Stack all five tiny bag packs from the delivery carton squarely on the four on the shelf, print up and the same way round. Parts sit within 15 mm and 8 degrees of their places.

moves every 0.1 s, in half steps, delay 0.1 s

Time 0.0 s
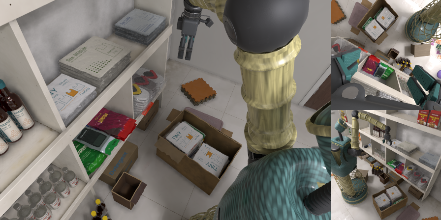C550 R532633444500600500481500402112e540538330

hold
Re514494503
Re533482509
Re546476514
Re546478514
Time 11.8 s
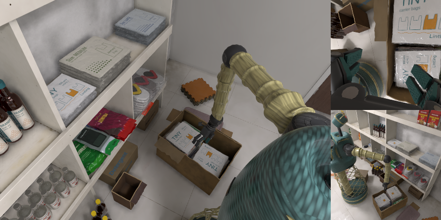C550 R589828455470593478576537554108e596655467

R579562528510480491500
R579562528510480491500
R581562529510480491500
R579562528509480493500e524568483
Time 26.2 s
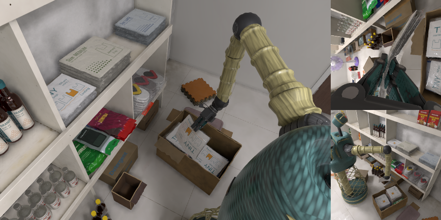C550 R564774449439572466563570535006e597611466

R406452477498520506500
R405452479498520506500
R405452479498522506500
R408452477498522506500
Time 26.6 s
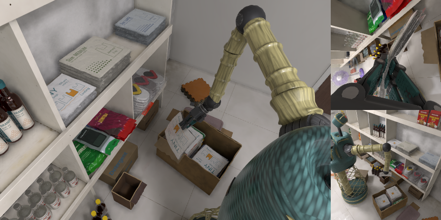C550 R546765445433569474565572525006e597605465

R411450476498520506500
R411446476500520506500e488476491
R410444478500520506500
R412442477500520506500
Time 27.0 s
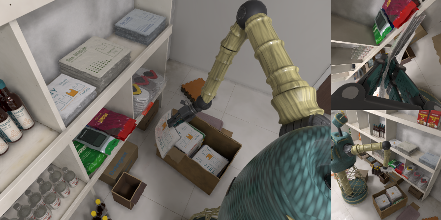C550 R525754440427567485565575514006e595600463

R415440476499520508500
R416436474499520508500
R419434475500520506500
R421432476502518507500e443450459
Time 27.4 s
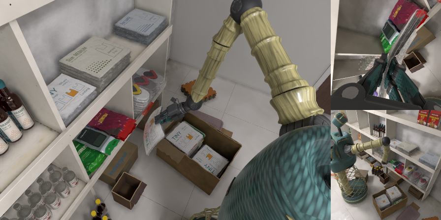C550 R507742435423563495563578503006e583591457

R423428477502518507500e448450456
R426426476501518509500
R428422476501516509500
R435422475502516507500
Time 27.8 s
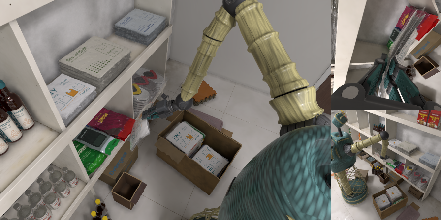C550 R490726430420559507559581495006e571579447

R437416474502516507500e465436440
R441412475501514509500e475438441
R445410477503512510500e481436439
R451408477503512508500e487434435
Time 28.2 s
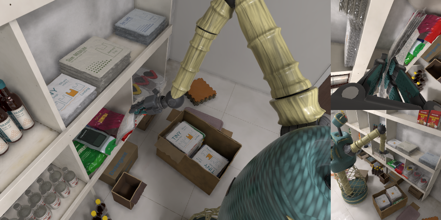C550 R476708425418555516554583489006e563565434

R454406474503512508500e495432436
R460402476503510510500e502432434
R464400477503508510500e507432432
R466400478503508508500e512434430
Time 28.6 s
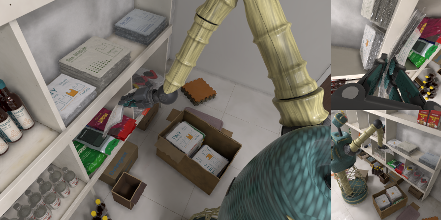C550 R466688419417550524548587486006e562550420

R463402479503510508500e512438430
R456404481503510510500
R450406485503508510500
R441412492503506508500
